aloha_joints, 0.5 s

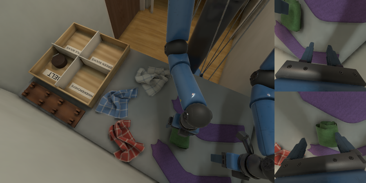R joints -25 22 88 -2 -107 23, 530 -18 86, 6 -1 -100, -1 100 -1, 89. L joints -2 27 83 11 -108 15, 592 161 106, 2 -18 -98, -16 97 -18, 40. Torso joints 656. Base. Camera 660 -139 731, -33 -17 -93, -36 93 -4
[-0.030, 0.464, 1.453, 0.186, -1.882, 0.255, 0.43, -0.428, 0.377, 1.539, -0.034, -1.864, 0.402, 0.94, 0.656, 0.000, 0.000, 0.000]

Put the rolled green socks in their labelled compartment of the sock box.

[-0.030, 0.464, 1.455, 0.186, -1.883, 0.256, 0.43, -0.454, 0.463, 1.343, 0.000, -1.803, 0.408, 1.00, 0.656, 0.000, 0.000, 0.000]
